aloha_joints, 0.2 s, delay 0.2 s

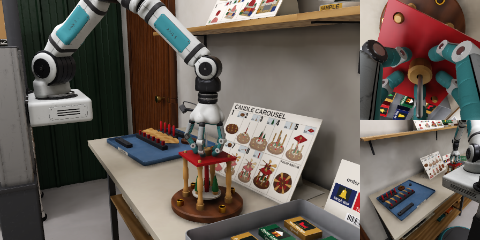R joints 44 38 96 -1 47 -14, 456 -393 188, -3 1 -100, 87 -49 -3, 46, tips 0 -31 147, 30 -10 146, 18 26 147, -18 25 146, -30 -10 146. Torso joints 816. Base. Camera -14 -1262 506, 39 89 -22, 91 -41 -2
[0.775, 0.666, 1.682, -0.023, 0.823, -0.246, 0.29, 0.000, -0.031, 0.147, 0.030, -0.010, 0.146, 0.018, 0.026, 0.147, -0.018, 0.025, 0.146, -0.030, -0.010, 0.146, 0.816, 0.000, 0.000, 0.000]

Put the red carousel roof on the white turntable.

[0.775, 0.614, 1.682, -0.022, 0.875, -0.248, 0.29, 0.000, -0.031, 0.147, 0.030, -0.010, 0.146, 0.018, 0.025, 0.147, -0.018, 0.025, 0.147, -0.030, -0.010, 0.146, 0.816, 0.000, 0.000, 0.000]
